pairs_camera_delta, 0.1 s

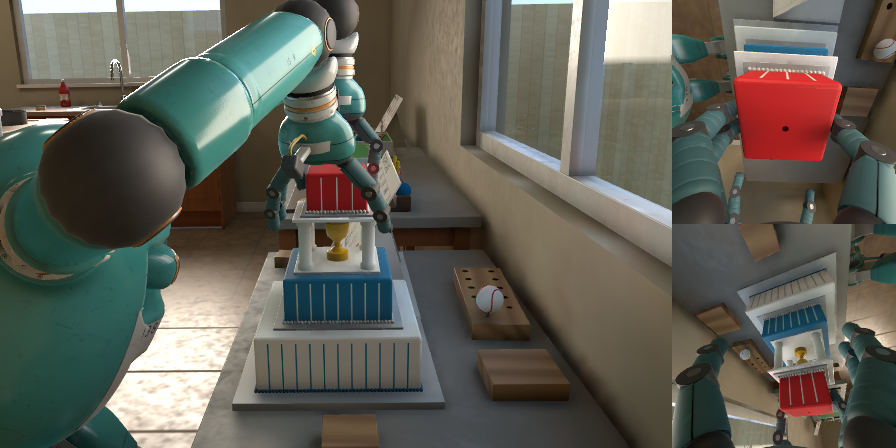R -10 -7 765, 12 81 57, -95 -7 29, 126, tips 0 -72 145, 12 71 147, -12 71 147. L 0 -71 920, 2 97 25, 100 -2 -2, 90, tips 0 55 146, 12 -51 147, -12 -51 147. Base. Camera 474, -2 -97 -26

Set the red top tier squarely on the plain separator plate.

R: position x=+0 y=+0 z=+0 grip=-1 thumb thumb_x=+0 thumb_y=+0 thumb_z=+0 index index_x=+0 index_y=+0 index_z=+0 middle middle_x=+0 middle_y=+0 middle_z=+0 | L: position x=+0 y=-12 z=-3 rotation rx=+0.0 ry=+0.1 rz=-0.1 grip=+10 thumb thumb_x=+0 thumb_y=+7 thumb_z=+0 index index_x=+0 index_y=-7 index_z=+0 middle middle_x=+0 middle_y=-7 middle_z=+0 | base forward=+0 left=+0 turn_left=+0.0
